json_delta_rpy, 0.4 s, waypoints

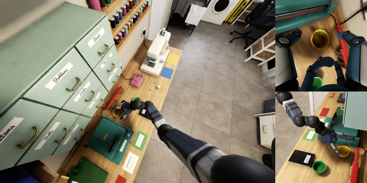R 386 -199 111, 57 10 -82, 18 -98 0, 134, tips 0 -76 146, 66 0 146, 0 74 147, 21 0 94. Base. Camera 211 -58 929, 8 -39 -92, -98 -20 0

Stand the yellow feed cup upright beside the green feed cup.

{"arm": {"position": {"x": 8.8, "y": 2.9, "z": -6.0}, "grip": 0.90, "thumb": {"thumb_x": 0.0, "thumb_y": -2.0, "thumb_z": 0.0}, "index": {"index_x": 0.1, "index_y": 0.0, "index_z": -0.1}, "middle": {"middle_x": 0.0, "middle_y": 0.1, "middle_z": -0.1}, "ring": {"ring_x": 0.0, "ring_y": 0.0, "ring_z": -0.3}}}
